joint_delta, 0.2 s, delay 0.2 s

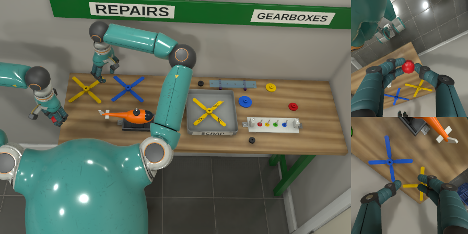R joints 145 55 -91 97 116 -89 -61, 493 -63 144, 0 -2 -100, -66 75 -1, 34, tips 0 -26 146, 12 25 147, -12 25 147. L joints 154 73 -77 138 -48 86 153, 280 115 176, 1 -1 -100, 57 82 0, 17, tips 0 17 144, 12 -16 146, -12 -17 146. Torso joints 323. Base. Camera -440 -170 1342, 51 -10 -85, -9 -99 7

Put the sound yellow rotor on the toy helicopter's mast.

R472334494354479533513499t500500500i500500500m500500500 L500500500500500499500485t500474487i500520492m500523490 B500500500
